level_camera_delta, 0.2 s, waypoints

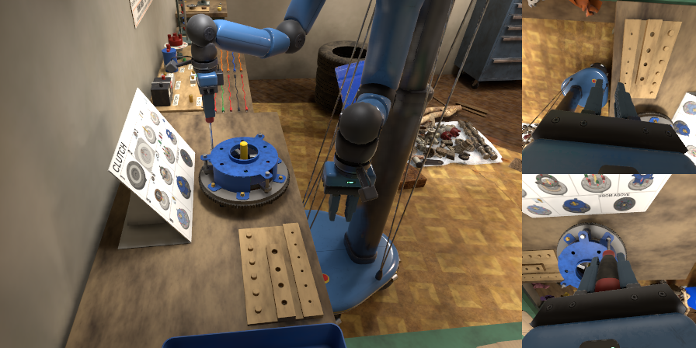R -144 491 909, 0 100 1, -26 -1 97, 31. L 180 540 540, -1 100 -2, -100 -1 4, 24. Base. Camera 742, 1 63 78, 100 -1 0

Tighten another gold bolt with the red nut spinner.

R501499500500501500470 L500500500 B500500500
